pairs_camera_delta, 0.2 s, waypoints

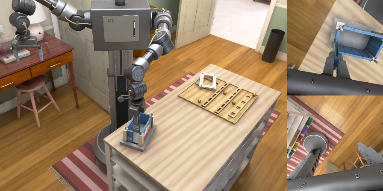R -610 -197 1374, -3 79 61, -99 6 -12, 110. L -37 133 1363, -3 80 60, 37 -55 75, 8. Base. Camera 1141, 3 -79 -61

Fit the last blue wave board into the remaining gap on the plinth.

R: position x=+1 y=+0 z=+0 | L: position x=-2 y=+2 z=+3 rotation rx=+0.1 ry=+0.0 rz=-0.2 grip=-8 | base forward=+0 left=+0 turn_left=+0.0
